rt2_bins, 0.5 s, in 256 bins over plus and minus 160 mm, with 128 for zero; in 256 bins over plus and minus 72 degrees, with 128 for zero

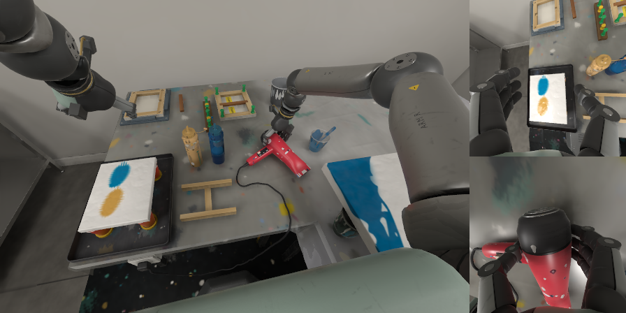R 669 -302 45, 4 17 -99, 34 -93 -14, 71, tips 0 -47 145, 23 42 147, 0 42 147, -23 42 146. L 546 214 380, 59 20 -78, -10 -94 -31, 89, tips 0 54 145, 23 -52 147, 0 -52 147, -23 -53 147. Base. Camera 130 -15 647, 62 -12 -78, -19 -98 0

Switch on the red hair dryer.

0 127 132 153 129 127 129 141 128 128 128 128 127 128 128 127 128 128 128 128 128 128 128 128 128 128 73 128 128 128 128 128 128 128 128 128 128 128 128 128 128 128
